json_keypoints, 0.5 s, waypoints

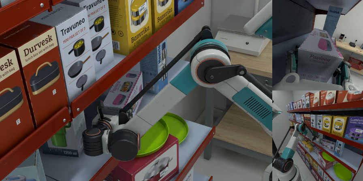R 692 70 87, 29 -94 -21, -96 -29 -1, 87. Camera -84 1085 1021, 47 -69 -56, -85 -53 -6
{"arm": {"points": [657.6, 182.4, 111.7, 743.0, 85.6, 87.6, 640.9, 54.6, 86.4]}}

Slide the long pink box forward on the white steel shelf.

{"arm": {"points": [664.1, 185.9, 99.0, 736.9, 80.9, 76.3, 640.1, 60.6, 75.2]}}
